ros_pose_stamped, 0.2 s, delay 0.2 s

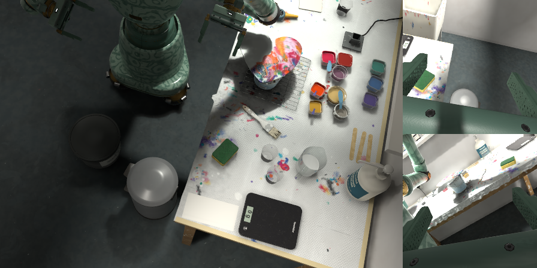R 402 -92 1029, 7 99 -7, 94 -9 -33, 110. L 434 421 1194, 91 -7 -40, -6 -100 4, 110. Camera 1225 527 2380, -37 -5 -93, -30 95 7
right_pose: {position: {x: 0.4019, y: -0.0920, z: 1.0286}, orientation: {x: -0.612, y: -0.401, z: -0.414, w: 0.542}}
right_gripper: {position: 0.1100}
left_pose: {position: {x: 0.4337, y: 0.4209, z: 1.1941}, orientation: {x: 0.836, y: -0.016, z: 0.547, w: 0.032}}
left_gripper: {position: 0.1100}

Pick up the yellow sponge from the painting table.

right_pose: {position: {x: 0.4020, y: -0.0921, z: 1.0286}, orientation: {x: -0.611, y: -0.401, z: -0.414, w: 0.542}}
left_pose: {position: {x: 0.4748, y: 0.4228, z: 1.1600}, orientation: {x: 0.864, y: -0.054, z: 0.494, w: 0.087}}
